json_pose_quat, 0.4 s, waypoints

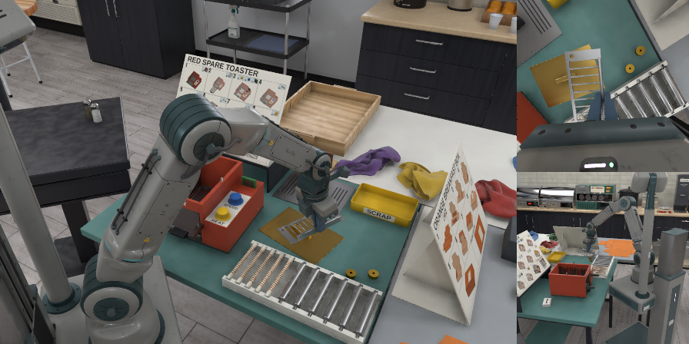R 578 95 148, 21 4 -98, 21 -98 0, 5. Base. Camera 136 -634 913, 28 77 -58, 94 -35 0
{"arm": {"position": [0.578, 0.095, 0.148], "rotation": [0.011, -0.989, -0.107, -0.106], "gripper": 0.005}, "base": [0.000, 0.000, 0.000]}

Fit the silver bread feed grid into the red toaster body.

{"arm": {"position": [0.439, 0.113, 0.205], "rotation": [-0.006, -0.994, 0.046, -0.103], "gripper": 0.000}}
